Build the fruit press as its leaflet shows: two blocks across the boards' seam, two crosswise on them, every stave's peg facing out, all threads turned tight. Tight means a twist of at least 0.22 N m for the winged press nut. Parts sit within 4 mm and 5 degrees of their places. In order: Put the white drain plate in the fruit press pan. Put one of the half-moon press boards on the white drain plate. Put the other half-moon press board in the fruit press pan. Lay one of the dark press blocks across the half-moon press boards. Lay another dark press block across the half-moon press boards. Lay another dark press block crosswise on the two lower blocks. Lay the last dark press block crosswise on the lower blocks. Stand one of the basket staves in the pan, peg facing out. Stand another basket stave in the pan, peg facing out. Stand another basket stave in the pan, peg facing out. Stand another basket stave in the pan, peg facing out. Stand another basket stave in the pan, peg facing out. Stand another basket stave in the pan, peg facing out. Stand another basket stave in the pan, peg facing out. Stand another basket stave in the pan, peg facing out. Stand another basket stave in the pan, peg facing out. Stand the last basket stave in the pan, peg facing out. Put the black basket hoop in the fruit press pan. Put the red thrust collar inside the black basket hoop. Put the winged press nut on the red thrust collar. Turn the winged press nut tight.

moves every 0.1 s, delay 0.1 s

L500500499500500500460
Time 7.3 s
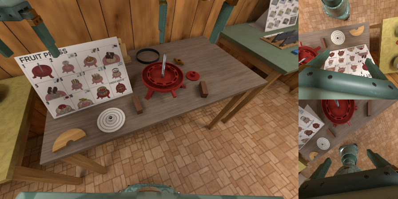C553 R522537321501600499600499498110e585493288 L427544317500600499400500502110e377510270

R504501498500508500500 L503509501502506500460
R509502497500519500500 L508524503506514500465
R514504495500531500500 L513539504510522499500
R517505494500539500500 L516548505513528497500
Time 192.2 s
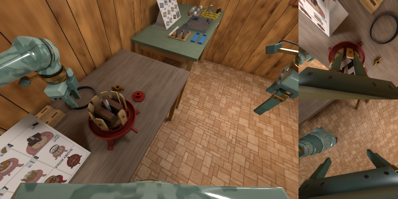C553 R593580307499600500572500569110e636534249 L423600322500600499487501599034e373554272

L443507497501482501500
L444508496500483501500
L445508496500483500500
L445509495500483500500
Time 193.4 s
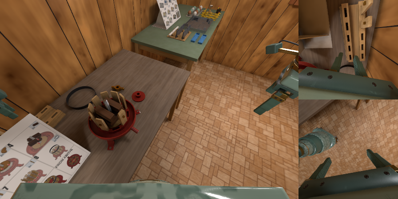C553 R593580307499600500572500569110e636534249 L356610313501600500423501563034e361540243

L452512474500483501500
L455512476500484501500
L466515481500488501500
L480518489501493500500
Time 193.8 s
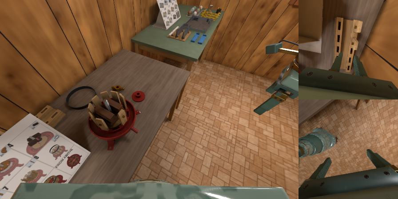C553 R593580307499600500572500569110e636534249 L336615303501600500410501543034e361538240

L492513495
L498504498500499501500
hold
hold
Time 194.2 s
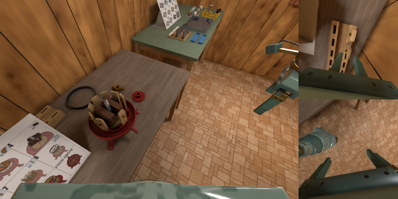C553 R593580307499600500572500569110e636534249 L330620300501600501407500537034e361539240

L500509501
L499517502
L499521502
L500517500
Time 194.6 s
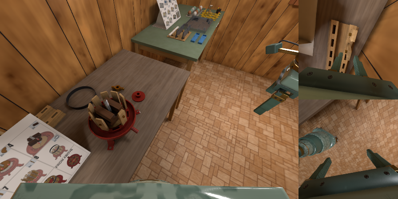C553 R593580307499600500572500569110e636534249 L330624301500600500407500537034e361541241

L501510499
L500503499
hold
L500500500500500500466
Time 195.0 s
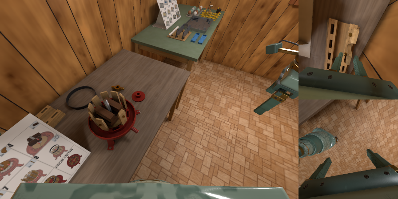C553 R593580307499600500572500569110e636534249 L330629301500600500407500537034e361544243

hold
L500499500
hold
hold
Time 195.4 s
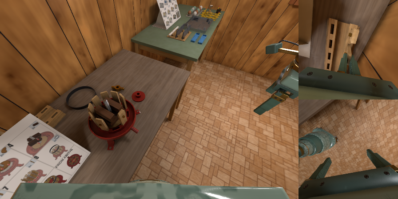C553 R593580307499600500572500569110e636534249 L330628301500600500407500537009e361544243

hold
L500485500
L501471500
L507460502
L515457506
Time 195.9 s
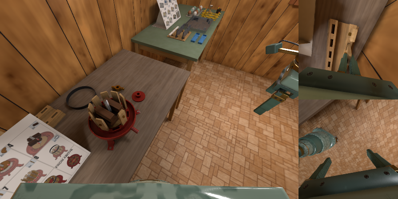C553 R593580307499600500572500569110e636534249 L330623301500600500407500537009e361541241

L524455511
L531455514
L535455516
L536454516
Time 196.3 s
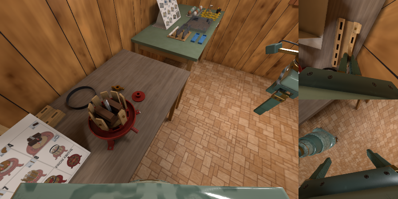C553 R593580307499600500572500569110e636534249 L339605305500600501407499537009e361534237

L536455516
L537457516500499499500
L540460517
L543462516500498499500
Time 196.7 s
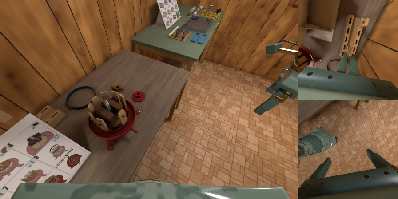C553 R593580307499600500572500569110e636534249 L354587311500600501407499537009e361534239

L547466517499497499500
L549470517499497499500
L552474517500497500500e508508534
L554478516500496500500e509496533
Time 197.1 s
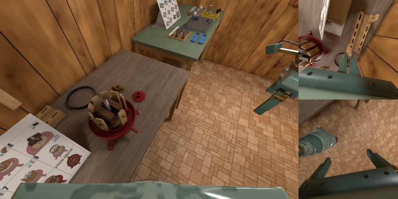C553 R593580307499600500572500569110e636534249 L372572318500600500406500533009e363541250

L556482516500495500500e510489532
L557486515500495499500e512485533
L557490515500494499500e513485531
L557492514500494499500e515482530
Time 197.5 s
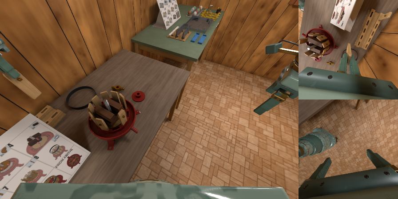C553 R593580307499600500572500569110e636534249 L395565324499600500404499527009e367537263

L558493514501494499500
L558493514501494499500
L558494514501494499500
L558494514500494499500
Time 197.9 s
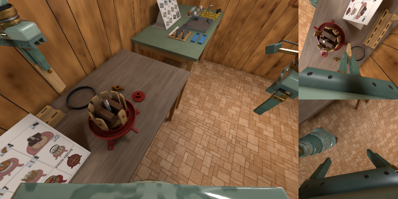C553 R593580308499600500572500569110e636534250 L418562330500600500402500518009e375531277

L558494514500493499500
L558494514501493499500
L558494514501494499500e540492532
L558495513501494499500e543493530
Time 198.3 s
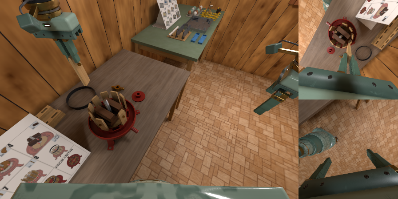C553 R593580307499600500572500569110e636534249 L442560335500600500400500508009e388525291

L558495514500494499500e546492527
L558496513501494499500e547490523
L557503510501494499500e548498521
L553513506501494499500
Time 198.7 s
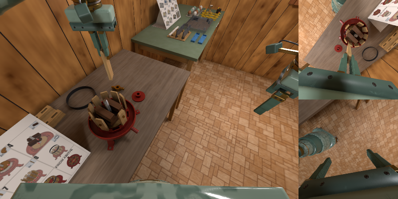C553 R593580307499600500572500569110e636534249 L465558341499600500400499499009e407521302

L536531497501495499500
L516546488500496499500
L497553481
L486553479e476538495
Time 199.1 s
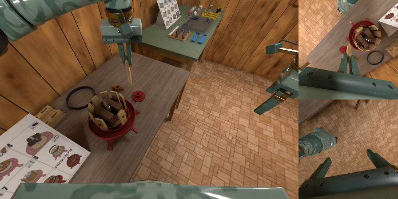C553 R593580307499600500572500569110e635534249 L480569340499600501400499492009e417526307

L482551478500500499500e472540491
L482549479
L486542484
L492532490
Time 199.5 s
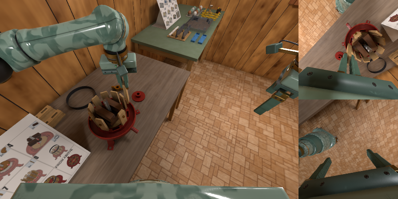C553 R593580307499600500572500569110e636534249 L474590332500600501400500491009e407542304

L497518496
hold
hold
hold
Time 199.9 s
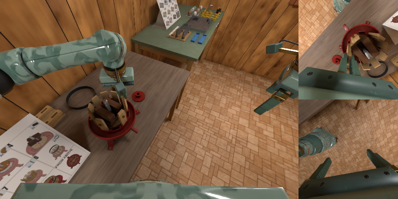C553 R593580307499600500572500569110e636534249 L472599329500600500400500491009e405547302

hold
L499507499
L498513499499499500500
L498515499499499499500
L498514500
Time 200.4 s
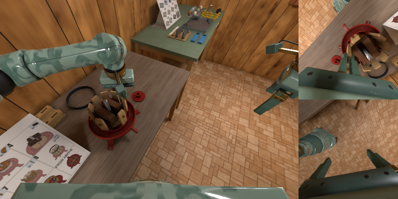C553 R593580307499600500572500569110e636534249 L471602329500600500400500490009e405549302

L499516499
L500518499
L500518499
L500516500e502514497
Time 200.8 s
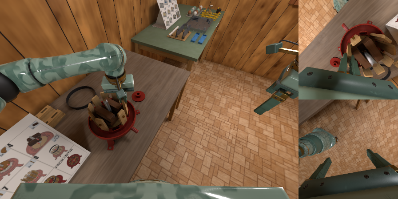C553 R593580307499600500572500569110e636534249 L471609329501600500401501490009e404554301

L500510500
hold
hold
hold
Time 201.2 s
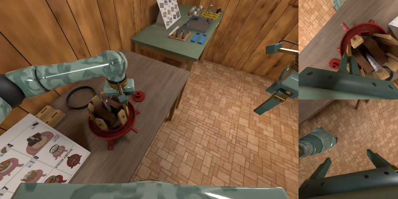C553 R593580307499600500572500569110e636534249 L471613329501600500400501490009e405557300

hold
L499507499
L500513499
L500511499
L500504500500500500511
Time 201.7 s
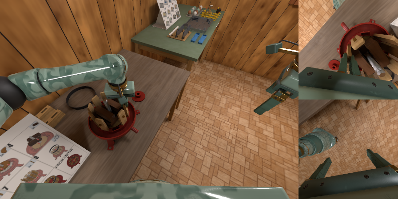C553 R593580307499600500572500569110e636534249 L471617329501600500401501490009e405559300

hold
hold
hold
hold
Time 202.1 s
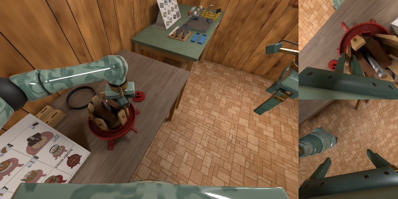C553 R593580307499600500572500569110e636534249 L471617329501600500401501490020e405560300

hold
hold
hold
hold
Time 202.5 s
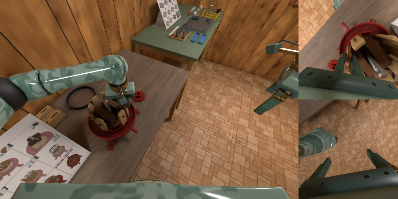C553 R593580307499600500572500569110e636534249 L471617329501600500401501490020e405560300

L500485499
L500469499
L500455500
L499449499
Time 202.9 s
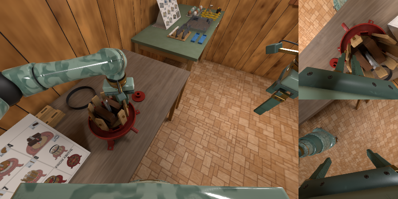C553 R593580307499600500572500569110e636534249 L471609329501600500401501490020e404556300

L493447499
L484451498499501500514e488469497
L467468496499503500500e475483487
L452488493499504501500e464496477
